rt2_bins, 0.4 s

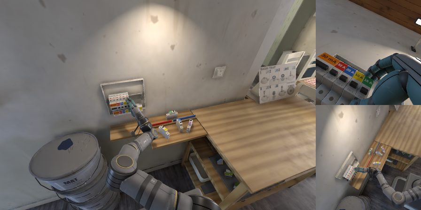R 627 125 1069, 91 40 7, -9 2 100, 42, tips 13 13 105, 18 68 105, 3 67 106. Base. Head -17 38. Camera 23 134 1526, 75 -23 -62, -29 -96 0

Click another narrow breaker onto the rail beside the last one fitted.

0 110 115 130 112 163 111 84 128 122 128 128 134 128 128 134 128 128 128 128 128 128
